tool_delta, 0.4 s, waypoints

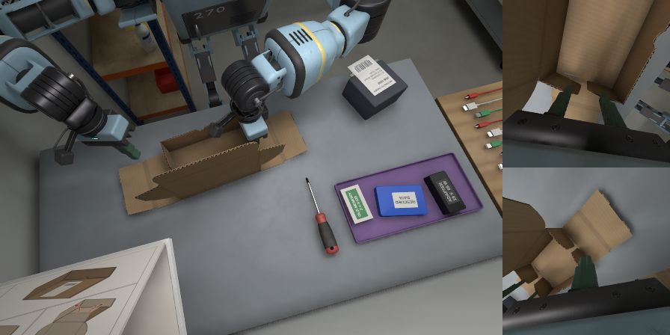R -304 579 235, 24 96 -15, -96 26 13, 0. L -29 626 300, -1 100 -1, -42 0 91, 51. Base. Camera 703, -4 95 32, 100 4 0

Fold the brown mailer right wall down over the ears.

R564558531511493466500 L500499507499500500501 B500500500
